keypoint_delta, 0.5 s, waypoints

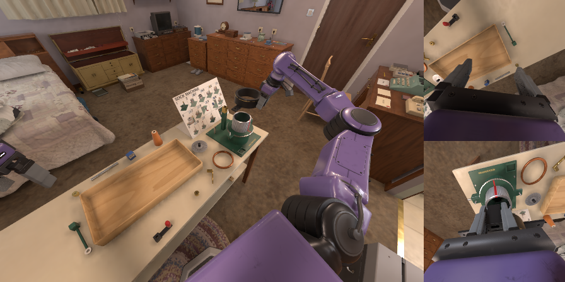R 256 408 639, -16 98 14, -69 -1 -73, 31. L -470 334 167, 0 100 0, -100 0 -9, 94. Base. Head -32 47. Camera 1484, 0 73 68, 100 0 0

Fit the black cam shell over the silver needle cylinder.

R491609502491498496506499510 L500500500 B500500500
